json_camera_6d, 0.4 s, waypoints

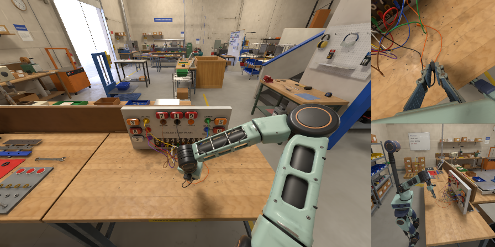R 43 281 657, 14 59 80, 94 18 -29, 13. Base. Head 0 34. Camera 728, 0 -83 -56
{"arm": {"position": [0.043, 0.281, 0.657], "rotation": [0.312, -0.791, 0.526, 0.940, 0.175, -0.294], "gripper": 0.013}, "base": [0.000, 0.000, 0.000], "head": [0.000, 0.595]}

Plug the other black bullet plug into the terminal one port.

{"arm": {"position": [-0.113, 0.293, 0.684], "rotation": [0.010, -0.882, 0.471, 1.000, -0.002, -0.025], "gripper": 0.000}, "base": [0.000, 0.000, 0.000], "head": [-0.001, 0.595]}
